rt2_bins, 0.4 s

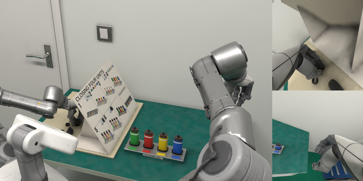R 624 -248 411, 0 0 -100, 100 0 0, 39, tips 14 23 134, 25 78 135, 6 78 135, -11 43 72. L 542 501 26, 0 0 -100, -98 -18 0, 24, tips 15 -31 135, 26 -70 136, 7 -71 135, -11 -44 71. Base. Camera -204 -595 959, 64 59 -50, 68 -73 0

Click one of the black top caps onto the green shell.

0 128 128 128 128 128 128 159 128 128 128 128 128 128 128 128 128 128 128 128 129 129 133 128 128 128 240 130 108 121 126 137 125 128 135 125 128 128 126 128 128 128
